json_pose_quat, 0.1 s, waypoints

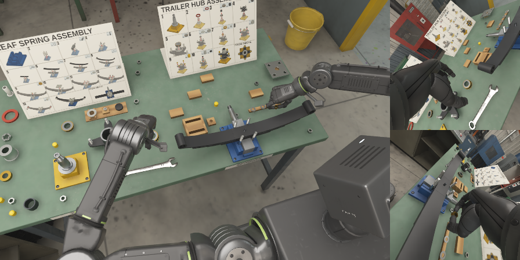R 489 -153 140, 8 0 -100, 19 98 1, 4, tips 15 27 90, 16 49 91, 5 38 54, -8 35 49, -18 34 44. L 453 308 233, 0 0 -100, -90 43 0, 38, tips 13 -5 104, 12 -74 105, 6 -37 62, -8 -34 55, -18 -33 50. Base. Camera 46 322 988, 45 -17 -88, -30 -95 3
{"right": {"position": [0.489, -0.153, 0.140], "rotation": [0.042, 0.097, 0.994, 0.002], "gripper": 0.004, "thumb": [0.015, 0.027, 0.090], "index": [0.016, 0.049, 0.091], "middle": [0.005, 0.038, 0.054], "ring": [-0.008, 0.035, 0.049], "little": [-0.018, 0.034, 0.044]}, "left": {"position": [0.453, 0.308, 0.233], "rotation": [0.001, 0.534, -0.845, 0.000], "gripper": 0.038, "thumb": [0.013, -0.005, 0.104], "index": [0.012, -0.074, 0.105], "middle": [0.006, -0.037, 0.062], "ring": [-0.008, -0.034, 0.055], "little": [-0.018, -0.033, 0.050]}, "base": [0.000, 0.000, 0.000]}

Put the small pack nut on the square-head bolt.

{"right": {"position": [0.465, -0.064, 0.138], "rotation": [0.042, 0.096, 0.995, 0.005], "gripper": 0.000, "thumb": [0.016, 0.030, 0.088], "index": [0.016, 0.045, 0.089]}, "left": {"position": [0.452, 0.308, 0.233], "thumb": [0.013, -0.004, 0.104], "index": [0.013, -0.075, 0.105], "middle": [0.006, -0.036, 0.061], "ring": [-0.008, -0.034, 0.054]}}
